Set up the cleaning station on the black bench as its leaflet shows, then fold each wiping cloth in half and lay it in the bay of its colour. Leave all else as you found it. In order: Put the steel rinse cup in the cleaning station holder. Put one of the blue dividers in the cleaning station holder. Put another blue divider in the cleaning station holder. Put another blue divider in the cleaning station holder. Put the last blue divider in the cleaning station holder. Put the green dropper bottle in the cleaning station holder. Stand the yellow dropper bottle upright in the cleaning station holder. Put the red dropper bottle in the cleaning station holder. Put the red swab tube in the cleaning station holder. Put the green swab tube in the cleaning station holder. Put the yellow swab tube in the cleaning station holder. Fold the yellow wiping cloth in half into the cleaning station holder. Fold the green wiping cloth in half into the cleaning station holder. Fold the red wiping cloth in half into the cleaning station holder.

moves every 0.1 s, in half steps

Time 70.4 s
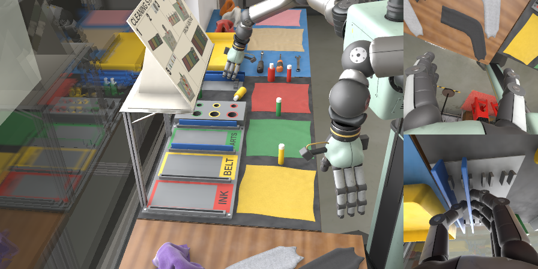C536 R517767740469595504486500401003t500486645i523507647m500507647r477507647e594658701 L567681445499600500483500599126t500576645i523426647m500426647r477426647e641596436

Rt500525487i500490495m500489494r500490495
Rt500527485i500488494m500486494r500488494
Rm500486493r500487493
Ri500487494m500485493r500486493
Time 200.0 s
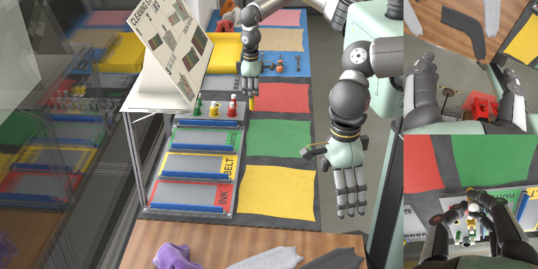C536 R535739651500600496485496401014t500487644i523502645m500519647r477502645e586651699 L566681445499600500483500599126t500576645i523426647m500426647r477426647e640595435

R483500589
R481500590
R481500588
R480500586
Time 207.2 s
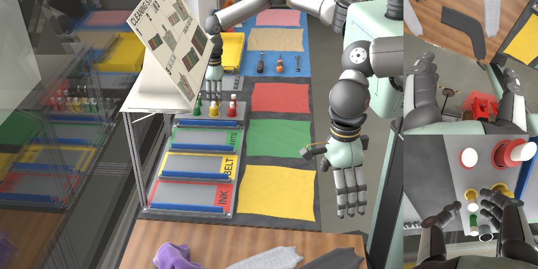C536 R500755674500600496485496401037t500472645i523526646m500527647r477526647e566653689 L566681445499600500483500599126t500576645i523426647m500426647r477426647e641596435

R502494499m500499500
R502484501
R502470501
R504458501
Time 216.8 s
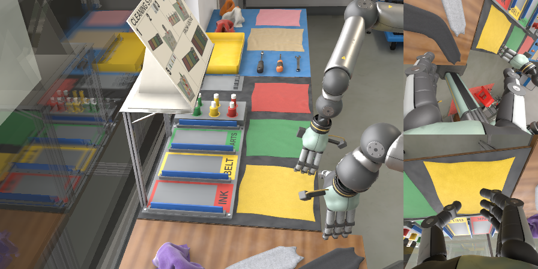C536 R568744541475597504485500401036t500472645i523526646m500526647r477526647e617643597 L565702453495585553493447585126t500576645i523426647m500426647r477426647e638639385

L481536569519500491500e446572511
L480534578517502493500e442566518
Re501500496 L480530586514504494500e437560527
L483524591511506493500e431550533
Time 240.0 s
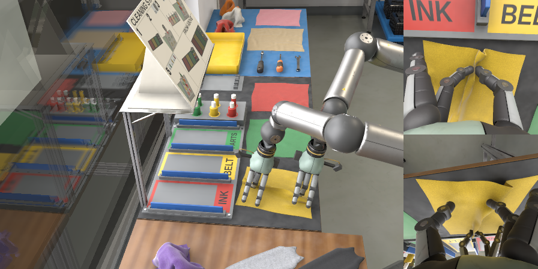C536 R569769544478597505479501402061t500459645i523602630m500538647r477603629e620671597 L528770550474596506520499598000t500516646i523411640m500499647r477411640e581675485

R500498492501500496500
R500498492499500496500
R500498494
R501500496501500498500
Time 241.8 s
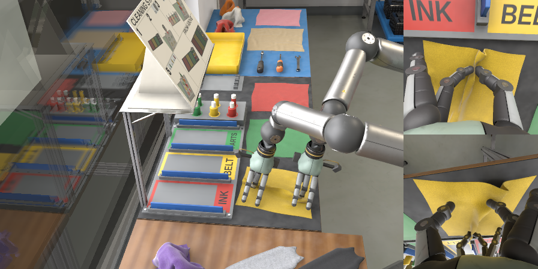C536 R568769542481598506479502402061t500459645i523602630m500538647r477603629e620669593 L528770550474596506520499598000t500516646i523411640m500499647r477411640e581675485

R501498498t500503500m500497500e505480485
R499498496498502499500t500505500m500495500e501492490
R498498493m500495500
R497498491498502499500t500505500m500495500
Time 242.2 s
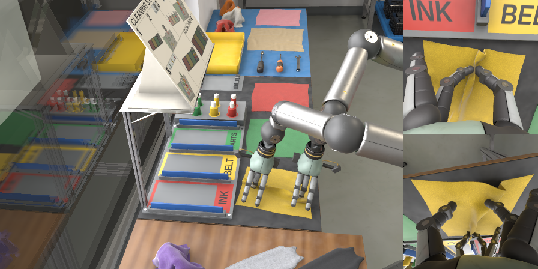C536 R568769541482598505478501402053t500463645i523602630m500534647r477603629e621666591 L528770550474596506520499598000t500516646i523411640m500499647r477411640e581675485

R497498489498504499500t500505500m500495500
R497500491t500501500m500498500
R497504491500502500500t500505499i500499501m500492498r500499501
R498508493t500501500i500501499m500499500r500499500
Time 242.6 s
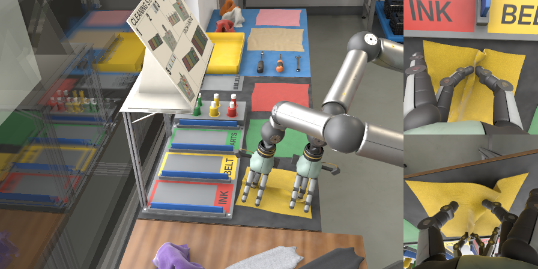C536 R567769539482598505476501403043t500467645i523602630m500528646r477603629e620667589 L528770550474596506520499598000t500516646i523411640m500499647r477411640e581675485

R499510496t500503500i500501500m500496500
R501508496t500501501m500502501r500501499
R502504499t500501500m500502500
hold
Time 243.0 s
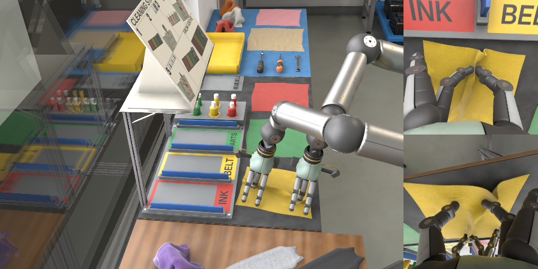C536 R567771538482598505476500403043t500469645i523602630m500529647r477603628e620668588 L528770550474596506520499598000t500516646i523411640m500499647r477411640e581675485

Ri500501499
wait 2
R502500501
R502504501
R502506501
R501506498
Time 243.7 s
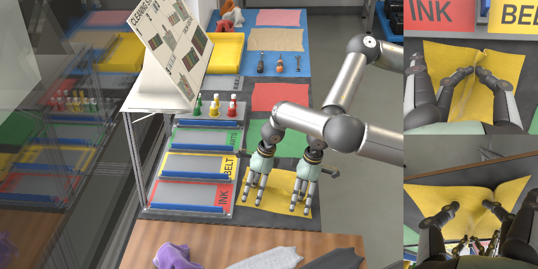C536 R567772538482598505476500403043t500469645i523601630m500530646r477603629e620669588 L528770550474596506520499598000t500516646i523411640m500499647r477411640e581675485

R501506498
R500506500
hold
R502506501
Rt500500501m500501501
hold
hold
Rm500502501
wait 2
Rt500503500m500497500
Rt500507500m500493500
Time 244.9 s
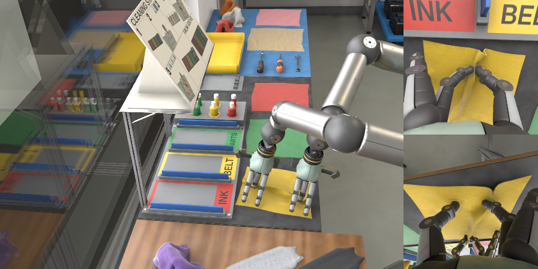C536 R567772538482598505476501403043t500469645i523601630m500529647r477603629e619669588 L528770550474596506520499598000t500516646i523411640m500499647r477411640e581675485

Rt500510500m500490500
R500506500t500506499i500500499m500491498r500498502
R501506498t500514496i500498502m500482494r500494505
Rt500521493i500495504m500475490r500494505
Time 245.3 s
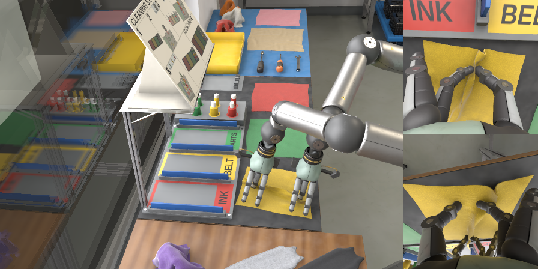C536 R567772539482598506476501403021t500475644i523599633m500514643r477600632e619669587 L528770550474596506520499598000t500516646i523411640m500499647r477411640e581675485

Ri500494505m500480492r500494505
Rt500515496i500493505m500487496r500494505
Rt500493504i500505495m500516508r500505495
R502498501500500500500i500507494m500517508r500507494 L502498501500500500500
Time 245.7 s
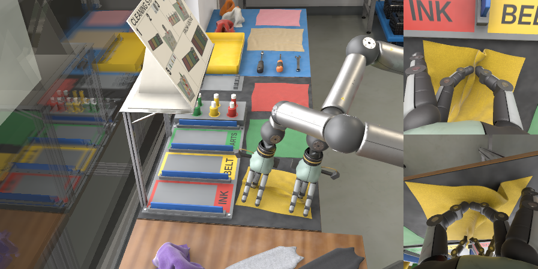C536 R566773538482598505476500403004t500487642i523596635m500509643r477597633e619670588 L528770550474596506520499598000t500516646i523411640m500499647r477411640e581675485

Rt500491504i500509493
Rt500491503m500507502
Rt500491503m500507502
Rt500491503m500507502
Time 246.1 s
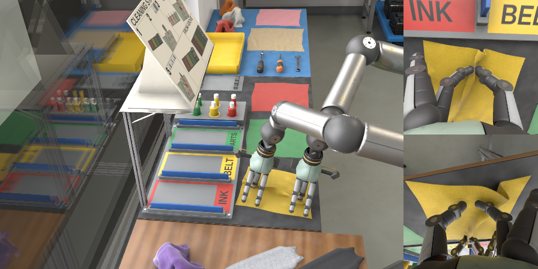C536 R566772538482598505476501403016t500483643i523603629m500516646r477603629e619669587 L528770550475597506520499598000t500516646i523411640m500499647r477411640e581675485

R503502503499500502500t500488503m500510502 Lt500486495i500501501m500517491r500501501
R503504505496498505500t500483503m500513502 Lt500489496m500513494
R504504507494498506500t500478502m500517501 Li500501500r500501500
R503504511494498506500t500474501m500518500
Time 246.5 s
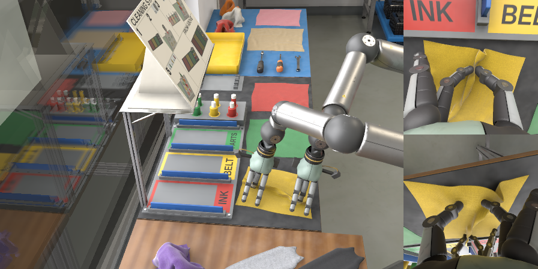C536 R566772538478598502478497403039t500474644i523603629m500531647r477603629e620669590 L528770550474596506520499598000t500516646i523415642m500499647r477415642e581675485

R503504511494498505500t500471500 L502500501m500513493
R503504511t500470498m500509499 Li500496497r500496498
R503504509t500470497m500509499
R504502507t500471496m500509500
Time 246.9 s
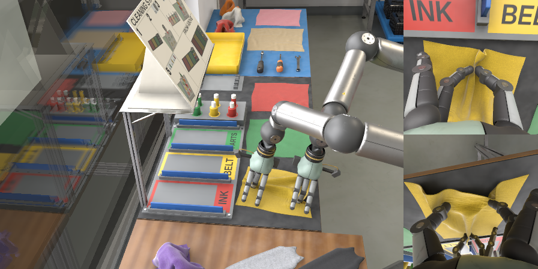C536 R567772539477597500478495403079t500447643i523603629m500543646r477603629e620669593 L528770550475597506520499598000t500516646i523417644m500499647r477413641e581675485

Rt500478496
R503500505t500488498m500503500 Lt500487495m500516492
R503500505t500509503 Lt500486495m500517491
Rt500517504 Lt500489496m500513493r500501500
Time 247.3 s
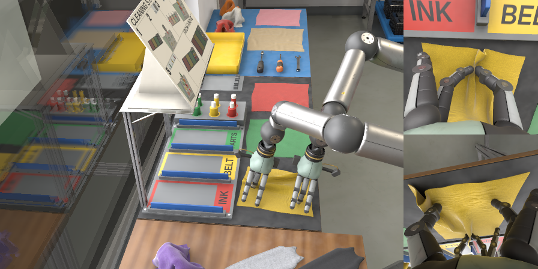C536 R567772540477597500478495403095t500435642i523603629m500547647r477603629e621669595 L528770550475597506520499598000t500516646i523417644m500499647r477412641e581675485

R503500503t500520503
R502502501t500519502 Lr500502501
R502504501t500518502 Lr500505502
Rt500517501 Lr500505503
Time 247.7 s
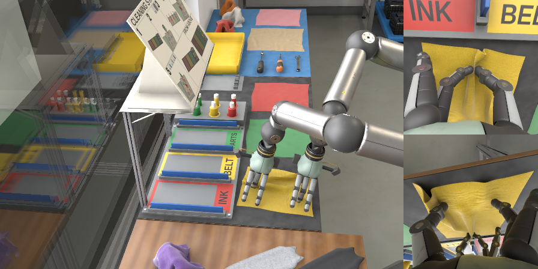C536 R567772542477597501478496403084t500446645i523603629m500547647r477603629e621668595 L528770550474596506520499598000t500516646i523417644m500499647r477416642e581675485

R501502498t500517501 Lr500505502
R501502498t500516500 Lr500504502
R502502499t500513500
R502502499 Lt500488495m500516492r500504502
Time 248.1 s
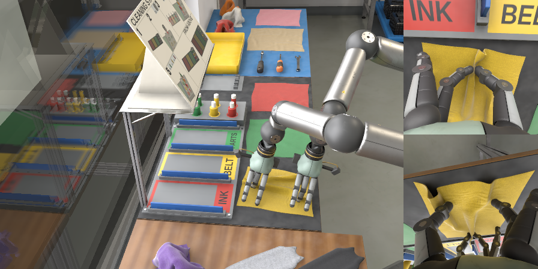C536 R567771542477597501478496403074t500456645i523603629m500547647r477603629e621668595 L528770550475597506520499598000t500516646i523417644m500499647r477418643e581675485

R502502499 Lm500515493
Rt500505500 Lt500487495m500517491
Rt500503500 Lt500485494m500520489
Rt500502500 Lt500489496m500513493r500504502
Rt500501500
R502498499t500500499
R502492499t500499500 Lt500488495m500516492
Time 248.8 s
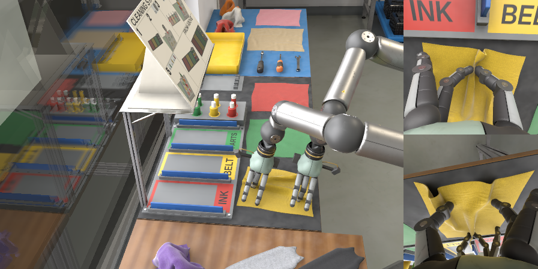C536 R567771542477597501478495402073t500457645i523603629m500547647r477603629e621668596 L528770550475597506520499598000t500516646i523417644m500498647r477418643e581675485

R502486499502500501500t500497500 Lt500486494m500518490
R507484498508498502500t500495500 Lt500484493m500521488
R509486499510498503500t500495500 Lt500483492m500523486
Lt500481492m500525485
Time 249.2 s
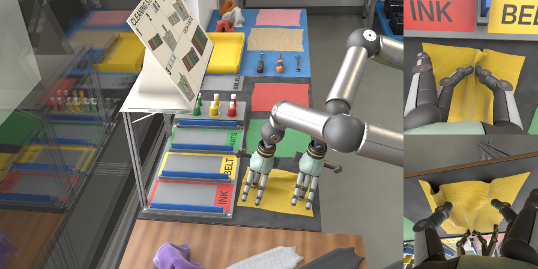C536 R568769542476597504479499402076t500454645i523603629m500547646r477603629e621666593 L528770550475597506520500598000t500516646i523417644m500499647r477418643e581675485

Lt500483493m500523487
Lt500481492m500525485
Lt500480491m500526484
R501500502t500503500m500496500
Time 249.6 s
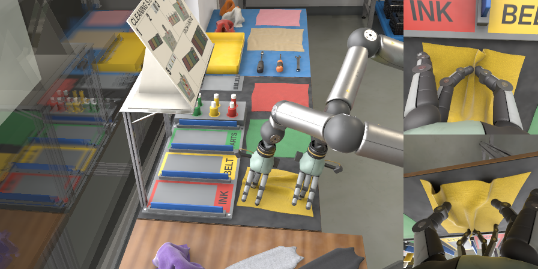C536 R568769542476597505479500402078t500452645i523603629m500547646r477603629e621666593 L528770550475597506520500598000t500515646i523417644m500499647r477418644e581675485

R501500504t500505500m500495500
R501500511501500498500m500495500
R500500515m500496500
R500504515502500501500t500501500
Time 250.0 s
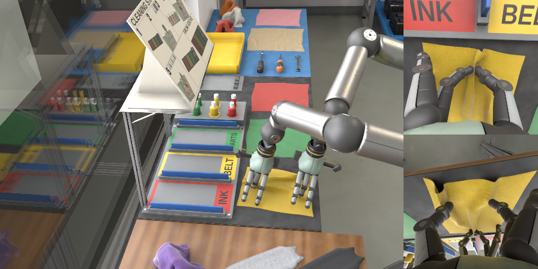C536 R568769544477597505479500402068t500456645i523603629m500542646r477603629e622666594 L528770550475597506520500598000t500515646i523417644m500499647r477418644e581675485

R501508511t500507499i500498501m500489499r500497502
R503510505t500501500i500499500m500497500r500499500
R503508503t500506500i500498502m500492500r500498502
R502506501t500507500i500495504m500492500r500496504
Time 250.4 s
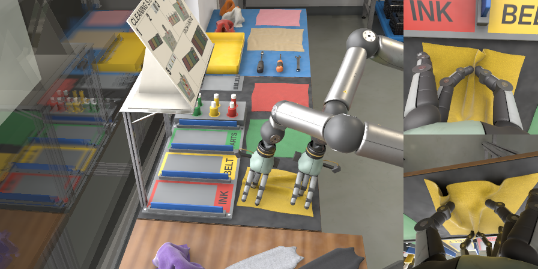C536 R568771545477597506479501402057t500460645i523601630m500535646r477601630e621667595 L528770550475597506520500598000t500515646i523417644m500499647r477418644e581675485

Rt500506500i500494505m500494500r500494505
Rt500505500i500494505r500494505
Rt500504500i500494504m500498500
Rt500499500i500507494m500504500r500507494
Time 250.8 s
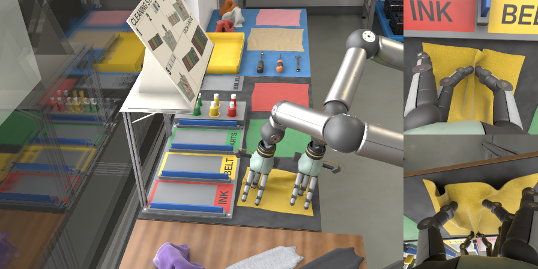C536 R568771545477597506479501402046t500466645i523593637m500530646r477595635e621667595 L528770550475597506520500598000t500515646i523417644m500499647r477418644e581675485

Rt500495500m500508500r500507494
Rt500491500m500511500
R502502501t500493500
R502498501r500501499 L502498501500500500500
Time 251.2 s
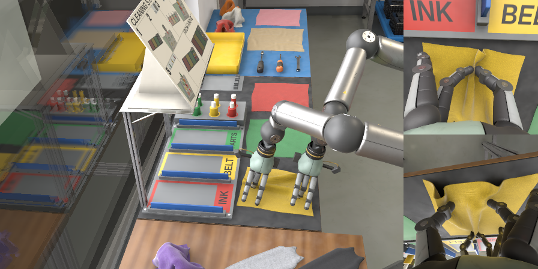C536 R568772545477597506479501402063t500459645i523602629m500540646r477602630e621668595 L528770550475597506520500598000t500515646i523417644m500499647r477418644e581675485

hold
hold
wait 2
Lt500485494i500495497m500519489
R502500501t500503500m500497500 Lt500490496m500513494r500504502
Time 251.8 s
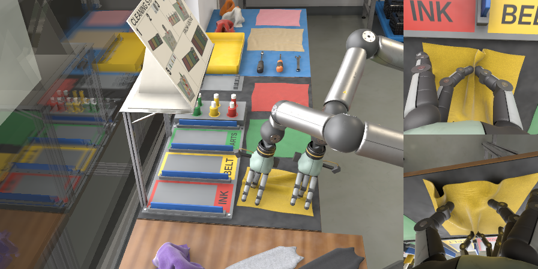C536 R568771545477597506479501402065t500458645i523603629m500541646r477602629e621667595 L528769550475597505520500598000t500516646i523415643m500499647r477419644e581675485

R502502501t500507500m500493500
R502504501t500510500m500490500 Lr500503501
R502506501t500512500m500489500
R502506501t500503500i500500501m500495500
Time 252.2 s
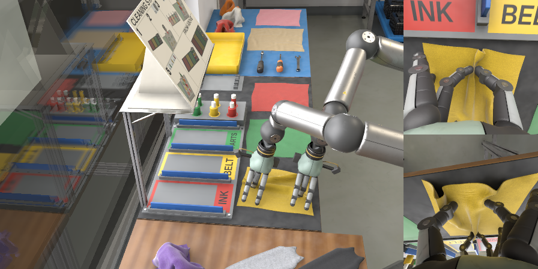C536 R568772545476597506479501402050t500466645i523603629m500533646r477602629e621668595 L528769550475597505520500598000t500516646i523413641m500499647r477421644e581675485

Rt500510498i500496504m500485497r500496503
Rt500516496i500494505m500475493r500494505
Rt500519495i500492506m500474492r500494505
Rt500519495i500494505m500481494r500494505
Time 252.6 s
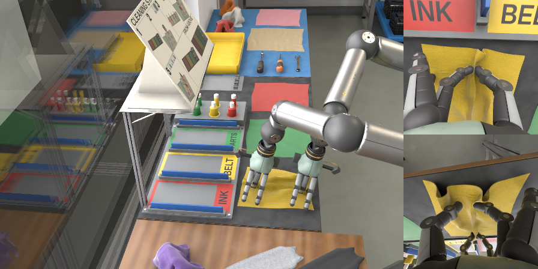C536 R568773545477597507479502402014t500478642i523596635m500510640r477597634e621668594 L528769550475597505520500598000t500516646i523413641m500499647r477420644e581675485

Rt500513498i500493505m500492499r500494505 Lt500488496m500515493
Rt500493504i500507494m500518508r500507494 Lt500487495m500517491
Rt500486505i500508493m500526509 Lt500485494m500520489
R502500501500500500500t500484505i500509493m500524506r500507494 L502498501500500500500t500488495m500516492r500502501
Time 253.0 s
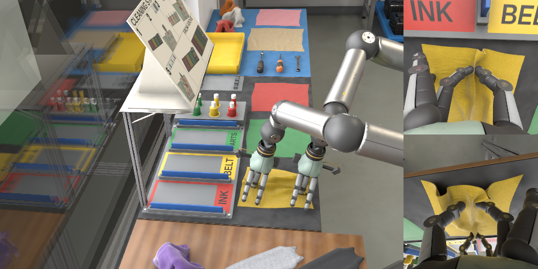C536 R568772545476597506479501402023t500479643i523600631m500519645r477601631e621668594 L528769550475597505520500598000t500516646i523413641m500499647r477421644e581675485

Rt500484504m500514503r500503497
Rt500487503m500511502
Rt500488502m500509501r500501499
hold
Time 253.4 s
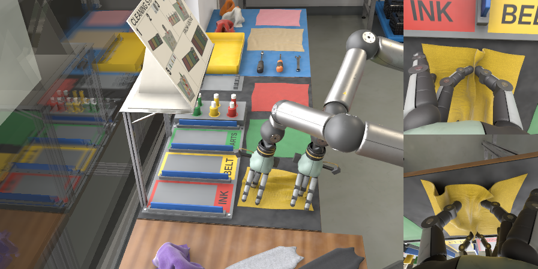C536 R567772544476597506479501402038t500472645i523603629m500528647r477602629e621668594 L529769550475597505520500598000t500516646i523413641m500499647r477422645e581675486

R503506505t500490501m500506501 Lt500489496m500513493
Rm500504501
hold
Rm500502501
R503502505t500495501
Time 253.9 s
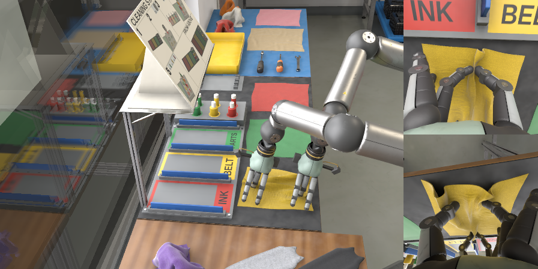C536 R567772545476597506479501402043t500469645i523603629m500529647r477603629e621668594 L528769550475597505520500598000t500516646i523413641m500498647r477422645e581675486

R503490505t500496501m500501501
R501478509t500498501
R496466520495500503500t500504500m500497500
R493466537488500505500t500507499m500496499
